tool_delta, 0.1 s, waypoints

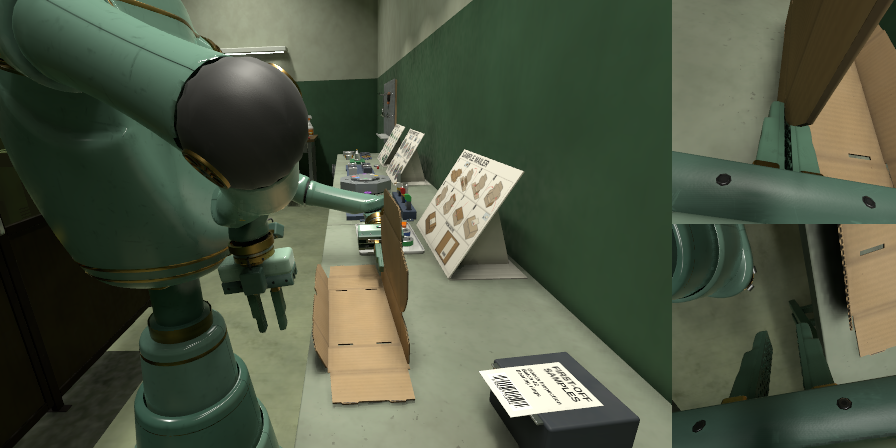R -118 340 525, 14 99 0, 99 -14 -3, 23. L 100 358 775, -1 41 -91, -100 1 1, 3. Base. Camera 419, -1 31 95, 100 3 0

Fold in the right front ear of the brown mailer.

R493505547495501500531 L497502502498498499497 B500500500
